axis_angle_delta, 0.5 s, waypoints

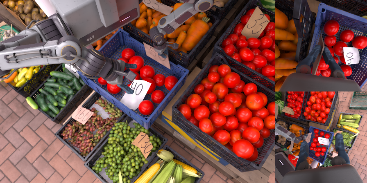R 341 -64 934, 20 53 -83, 72 -65 -24, 72. L 109 269 483, 22 19 -96, 33 -94 -11, 2. Base. Camera 698 -223 1671, -38 18 -91, 56 83 -6

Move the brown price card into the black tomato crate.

right position: 0.0 0.0 0.0; rotation: -0.78 0.51 0.35 0.1
left position: 15.1 3.0 13.3; rotation: -0.95 -0.30 -0.12 16.9; gripper: 0.0
base: 0.0 0.0 0.0
